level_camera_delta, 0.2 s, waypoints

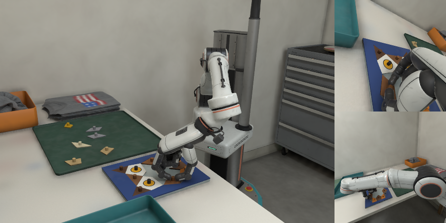R 24 563 894, -5 100 1, -99 -5 11, 0, tips 24 51 155, 26 81 157, 9 63 91, -15 59 81, -31 59 74. Base. Camera 575, 0 35 94, 100 -1 0

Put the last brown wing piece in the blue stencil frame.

R499500500499498500502t500498500i500502500m500500500r501499501l501500501 B500500500
